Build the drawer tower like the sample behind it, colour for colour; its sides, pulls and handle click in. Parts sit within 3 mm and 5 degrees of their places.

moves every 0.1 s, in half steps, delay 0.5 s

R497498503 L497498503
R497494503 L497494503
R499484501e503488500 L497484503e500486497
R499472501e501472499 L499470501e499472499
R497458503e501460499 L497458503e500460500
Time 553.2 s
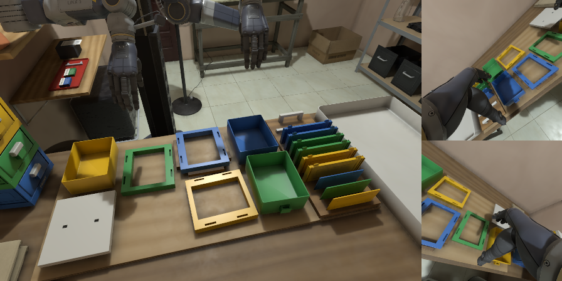C545 R445592389500600500506500400096t515488623i521606624m504606625r487607622l472604602e364546421 L526581423500600500494500600096t515512623i521394624m504394625r487393622l472396602e538582504

R497450503e501456501 L497450503e500452497
R497444503e501454501 L497444503e503450494
R497450503e503456500 L496450502e501454496
R499454501e503458500 L497454500e500456497
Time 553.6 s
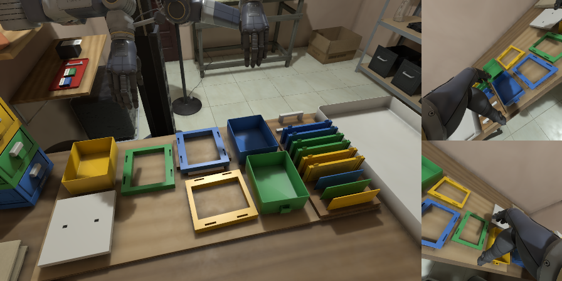C545 R445590389500600500506500400096t515488623i521606624m504606625r487607622l472604602e364545421 L526579423500600500494500600096t515512623i521394624m504394625r487393622l472396602e538581504

R499456501e503458500 L499456501e500458500
R497458503e500460500 L497458503e500458500
R497460503e500462500 L497460503e500462500
R496458502e500462500 L497458503e500460497
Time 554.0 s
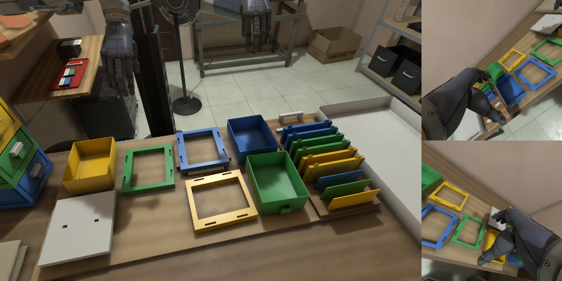C545 R445579389500600500506500400096t515488623i521606624m504606625r487607622l472604602e364535422 L526568423500600500494500600096t515512623i521394624m504394625r487393622l472396602e539571504

R496458502e501460499 L497458503e500460497
R497458503e501458499 L497456503e500458497
R497460503e501458499 L497458503e500460500
R497468503e501462499 L497466503e499466501
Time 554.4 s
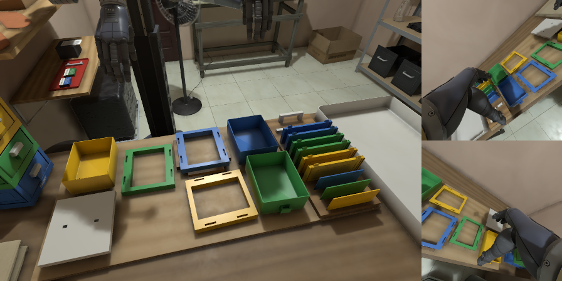C545 R445570389500600500506500400096t515488623i521606624m504606625r487607622l472604602e364526422 L526559423500600500494500600096t515512623i521394624m504394625r487393622l472396602e539561504

R497480503e501476499 L497480503e499478501
hold
hold
hold
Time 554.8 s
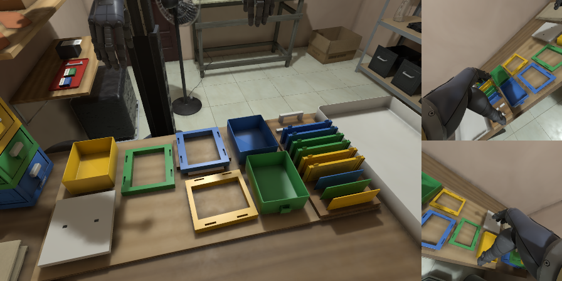C545 R445561389500600500506500400096t515488623i521606624m504606625r487607622l472604602e364517422 L526550423500600500494500600096t515512623i521394624m504394625r487393622l472396602e539552504

hold
hold
B501501500
B503507502
